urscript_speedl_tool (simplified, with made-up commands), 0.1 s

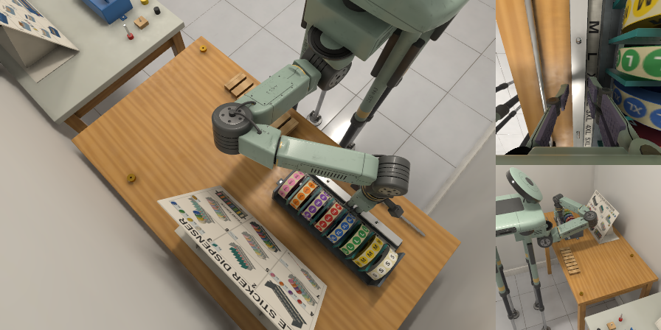R 285 860 189, 1 100 -1, -70 0 -71, 34. Base. Camera 904, -3 94 34, 100 3 0

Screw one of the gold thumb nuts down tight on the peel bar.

speedl(in_tool([0.001, 0.001, -0.070, 0.00, 0.00, 0.00]), a=5)
rq_move(184)
set_base([0.000, 0.000, 0.00])
